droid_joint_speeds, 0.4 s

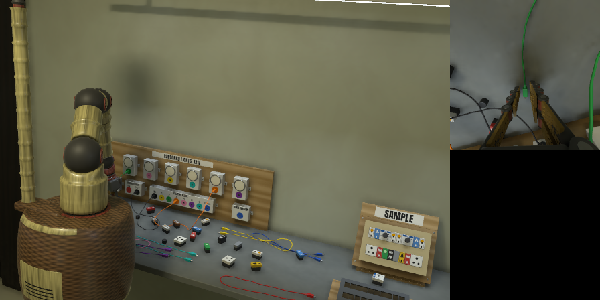R joints -29 48 39 63 -28 24 76, 648 290 33, 21 -9 -97, 37 93 -1, 23. Torso joints 433. Base. Camera -1093 -902 968, 91 32 -27, 35 -93 8

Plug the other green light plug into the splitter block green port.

[0.00, 0.05, 0.01, -0.04, -0.03, -0.02, 0.04, 0.83, 0.000, 0.000, 0.000, 0.000]
